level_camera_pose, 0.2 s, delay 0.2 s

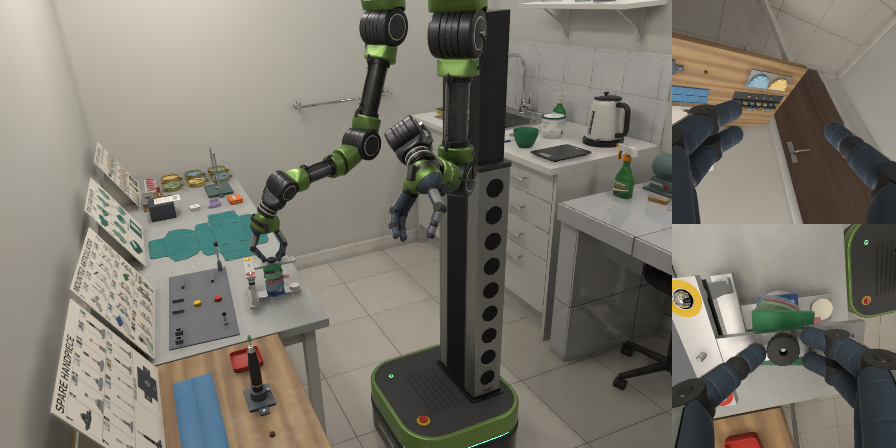R -265 764 1536, 4 100 2, 97 -4 22, 28, tips 0 -23 146, 12 22 147, -12 22 147. L 126 477 1025, -23 79 -57, 65 -31 -69, 67, tips 0 42 145, 12 -42 147, -12 -41 147. Base. Camera 1705, -3 40 92, 100 8 0
R434691634504600502597496522028t500500500i500500500m500500500 L532619506477579443565469431067t500500500i500500500m500500500 B500500500

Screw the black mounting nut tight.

R433691634502600501588498548028i500501500
